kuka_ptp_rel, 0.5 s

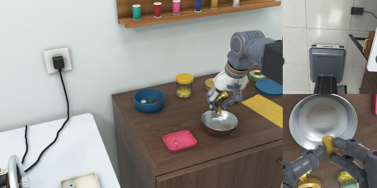R joints 92 87 73 2 -68 -79, 37 -740 886, 3 -32 -95, 97 -23 10, 5, tips 0 -13 145, 12 12 147, -12 6 146. L joints -16 109 276 0 -108 105, 687 -8 1126, 0 0 -100, 0 -100 0, 126, tips 0 75 145, 12 -74 147, -12 -74 147. Torso joints 639. Camera 510 -85 1404, -27 -81 -51, -94 34 -3

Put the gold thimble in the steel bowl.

R: PTP_REL {A1 0.18, A2 -2.89, A3 -1.5, A4 0.11, A5 2.88, A6 -0.33}
R: GRIP(0.0)
